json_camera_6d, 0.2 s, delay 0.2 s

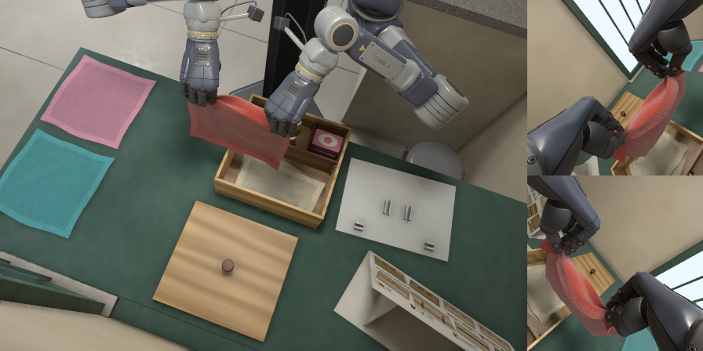R -118 -166 913, -10 45 89, -1 89 -45, 2, tips 17 31 123, 22 47 125, 3 47 125, -13 47 122, -28 49 109. L 27 -111 904, -10 45 89, 64 -65 40, 0, tips 16 -33 124, 22 -48 125, 3 -45 124, -12 -47 122, -28 -49 109. Base. Camera 1130, 7 -36 -93
{"right": {"position": [-0.118, -0.166, 0.913], "rotation": [0.995, 0.050, 0.087, -0.006, 0.893, -0.449], "gripper": 0.002, "thumb": [0.017, 0.031, 0.123], "index": [0.022, 0.047, 0.125], "middle": [0.003, 0.047, 0.125], "ring": [-0.013, 0.047, 0.122], "little": [-0.028, 0.049, 0.109]}, "left": {"position": [0.027, -0.111, 0.904], "rotation": [-0.762, -0.610, 0.217, 0.639, -0.655, 0.403], "gripper": 0.000, "thumb": [0.016, -0.033, 0.124], "index": [0.022, -0.048, 0.125], "middle": [0.003, -0.045, 0.124], "ring": [-0.012, -0.047, 0.122], "little": [-0.028, -0.049, 0.109]}, "base": [0.000, 0.000, 0.000]}

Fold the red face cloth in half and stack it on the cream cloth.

{"right": {"position": [-0.061, -0.143, 0.910], "rotation": [0.995, 0.035, 0.095, 0.011, 0.896, -0.444], "gripper": 0.000, "thumb": [0.019, 0.065, 0.108], "index": [0.018, 0.027, 0.114], "middle": [0.005, 0.037, 0.119], "ring": [-0.013, 0.047, 0.122], "little": [-0.027, 0.049, 0.109]}, "left": {"position": [0.084, -0.088, 0.902], "rotation": [-0.768, -0.602, 0.219, 0.634, -0.663, 0.399], "gripper": 0.000, "thumb": [0.020, -0.070, 0.106], "index": [0.019, -0.027, 0.114], "middle": [0.005, -0.038, 0.120], "ring": [-0.012, -0.048, 0.122], "little": [-0.028, -0.049, 0.109]}, "base": [0.000, 0.000, 0.000]}
